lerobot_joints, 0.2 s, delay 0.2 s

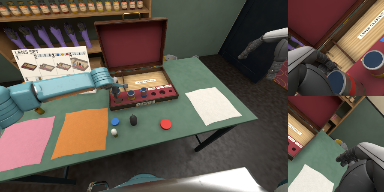R joints 12 80 29 123 -98 94 -152, 382 -420 371, 0 0 -100, 100 0 0, 96, tips 15 -12 123, 21 106 124, 4 106 125. L joints 80 25 -93 89 -139 68 -104, 566 86 112, 0 -1 -100, -100 0 0, 46, tips 16 -16 124, 21 -77 125, 4 -78 125. Torso joints 373. Base. Head -8 50. Camera 124 -11 585, 64 -9 -77, -14 -99 0
{"right_j1.pos": 12.3, "right_j2.pos": 80.4, "right_j3.pos": 28.6, "right_j4.pos": 122.8, "right_j5.pos": -97.6, "right_j6.pos": 93.7, "right_j7.pos": -152.1, "right_grip.pos": 100, "right_thumb_x.pos": 15.0, "right_thumb_y.pos": -12.0, "right_thumb_z.pos": 123.1, "right_index_x.pos": 21.2, "right_index_y.pos": 105.6, "right_index_z.pos": 124.3, "right_middle_x.pos": 4.0, "right_middle_y.pos": 106.3, "right_middle_z.pos": 125.3, "left_j1.pos": 79.9, "left_j2.pos": 24.9, "left_j3.pos": -93.1, "left_j4.pos": 89.3, "left_j5.pos": -139.4, "left_j6.pos": 67.6, "left_j7.pos": -104.0, "left_grip.pos": 48, "left_thumb_x.pos": 15.6, "left_thumb_y.pos": -16.3, "left_thumb_z.pos": 124.4, "left_index_x.pos": 20.8, "left_index_y.pos": -77.4, "left_index_z.pos": 125.1, "left_middle_x.pos": 3.7, "left_middle_y.pos": -78.1, "left_middle_z.pos": 125.4, "t1.pos": 372.6, "forward.pos": 0.0, "left.pos": 0.0, "turn_left.pos": 0.0, "pan.pos": -8.1, "tilt.pos": 49.9}

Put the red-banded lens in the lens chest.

{"right_j1.pos": 12.3, "right_j2.pos": 80.3, "right_j3.pos": 28.7, "right_j4.pos": 122.9, "right_j5.pos": -97.6, "right_j6.pos": 93.7, "right_j7.pos": -152.1, "right_grip.pos": 100, "right_thumb_x.pos": 15.0, "right_thumb_y.pos": -12.0, "right_thumb_z.pos": 123.1, "right_index_x.pos": 21.2, "right_index_y.pos": 105.6, "right_index_z.pos": 124.3, "right_middle_x.pos": 4.0, "right_middle_y.pos": 106.3, "right_middle_z.pos": 125.3, "left_j1.pos": 79.8, "left_j2.pos": 24.2, "left_j3.pos": -93.7, "left_j4.pos": 88.8, "left_j5.pos": -140.0, "left_j6.pos": 68.3, "left_j7.pos": -104.0, "left_grip.pos": 33, "left_thumb_x.pos": 16.4, "left_thumb_y.pos": -39.4, "left_thumb_z.pos": 119.4, "left_index_x.pos": 20.2, "left_index_y.pos": -62.6, "left_index_z.pos": 122.4, "left_middle_x.pos": 4.1, "left_middle_y.pos": -67.6, "left_middle_z.pos": 123.1, "t1.pos": 372.6, "forward.pos": 0.0, "left.pos": 0.0, "turn_left.pos": 0.0, "pan.pos": -8.0, "tilt.pos": 49.9}
